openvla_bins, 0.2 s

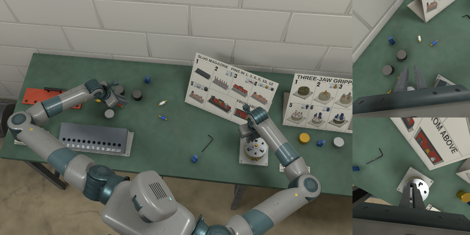R 352 106 1845, 5 42 91, 96 -27 7, 8. L -264 -85 1953, 40 17 90, 53 76 -38, 19. Base. Camera 1846, -5 -42 -91

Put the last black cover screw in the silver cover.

128 129 130 128 128 128 0 128 128 128 128 128 128 38 128 128 128
